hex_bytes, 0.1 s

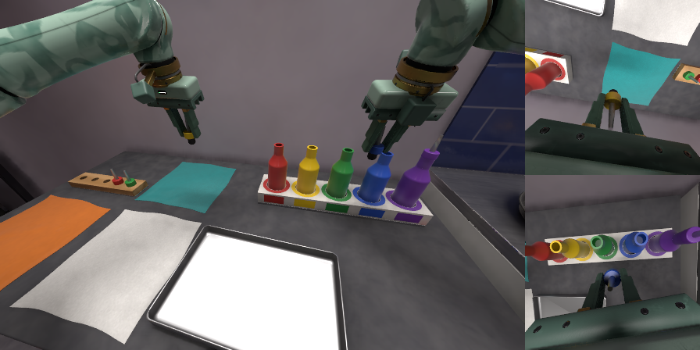R 237 155 335, 1 96 27, 100 0 -5, 27. L -181 155 417, 6 96 26, -97 -1 24, 27. Base. Camera 1234, 0 56 83, 100 0 0

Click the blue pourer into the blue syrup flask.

800800800800800800FFF800800800800800800FEA805736800
